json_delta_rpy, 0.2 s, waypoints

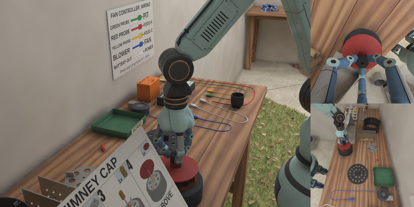R 315 219 134, 0 1 -100, -99 -16 0, 25, tips 0 -21 146, 18 11 146, -17 10 146. Base. Camera 12 854 618, 45 -79 -42, -88 -48 -4

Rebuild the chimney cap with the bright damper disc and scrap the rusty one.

{"arm": {"position": {"x": 0.0, "y": -0.1, "z": 0.5}, "rotation": {"roll": -0.1, "pitch": -0.3, "yaw": 16.0}, "grip": 0.20, "thumb": {"thumb_x": 0.0, "thumb_y": -3.1, "thumb_z": 0.0}, "index": {"index_x": 2.0, "index_y": 1.6, "index_z": 0.0}, "middle": {"middle_x": -2.6, "middle_y": 1.5, "middle_z": 0.0}}}
